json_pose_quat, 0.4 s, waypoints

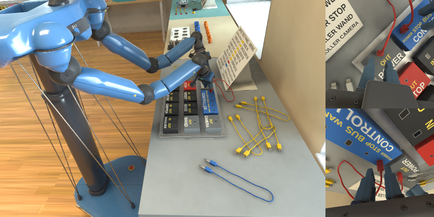R 637 207 103, 27 39 -88, -82 57 0, 22. L 639 353 104, 26 -42 -87, -82 -57 3, 22. Base. Camera 516 -929 807, -11 79 -60, 99 7 -9
{"right": {"position": [0.637, 0.207, 0.103], "rotation": [0.218, -0.447, 0.860, 0.116], "gripper": 0.022}, "left": {"position": [0.639, 0.353, 0.104], "rotation": [0.129, 0.859, -0.445, 0.219], "gripper": 0.022}, "base": [0.000, 0.000, 0.000]}

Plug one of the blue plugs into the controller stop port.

{"right": {"position": [0.637, 0.208, 0.199]}, "left": {"position": [0.639, 0.353, 0.201]}}
